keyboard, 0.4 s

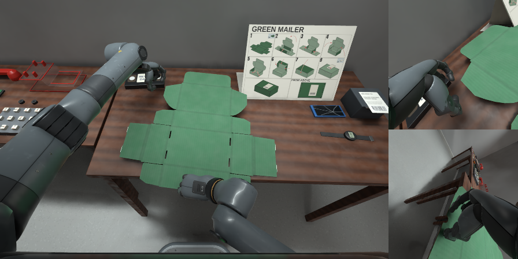R -3 626 214, 1 90 43, -99 -6 13, 26, tips 16 16 124, 26 73 125, 6 44 71, -13 40 63. L -157 559 635, 18 98 -12, -39 -4 -92, 21, tips 17 -21 108, 26 -72 109, 6 -44 75, -13 -40 67. Base. Head 0 54. Camera 638, 0 81 58, 100 0 0

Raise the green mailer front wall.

R> z31 thumb 1 -17 -1 index 1 11 0 middle 0 0 3 ring 0 0 2 L> d20 f45 s1 i1 e2
